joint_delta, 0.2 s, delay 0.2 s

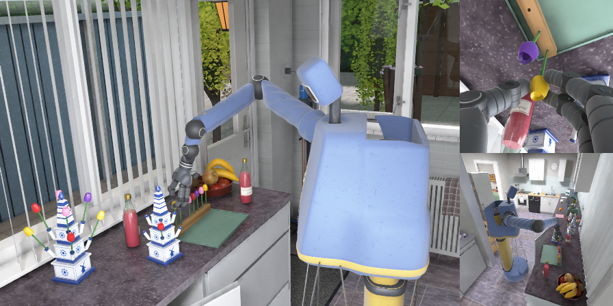R joints 115 46 -122 116 -57 -4 16, 780 -223 1108, 31 14 -94, -76 63 -16, 14, tips 0 -19 175, 15 19 177, -15 17 177. Torso joints 815. Base. Camera -47 1626 1950, 27 -92 -29, -96 -27 -5

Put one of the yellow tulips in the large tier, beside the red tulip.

R539436525449444595527486t500512495i500491496m500491497 B500500500
